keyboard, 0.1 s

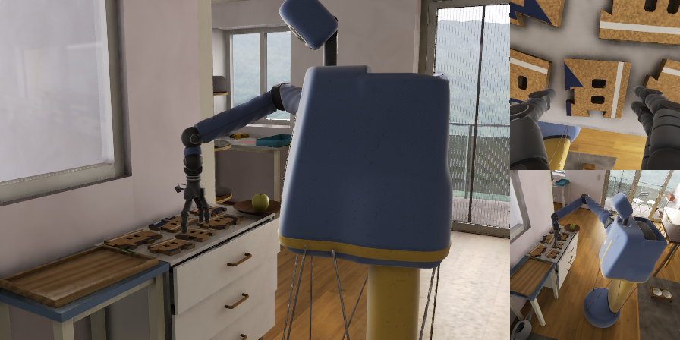R -255 596 2069, 0 100 0, 40 0 92, 135, tips 0 -80 177, 15 78 179, -15 78 179. Base. Camera 653, 0 18 98, 100 1 0

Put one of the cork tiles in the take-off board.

-
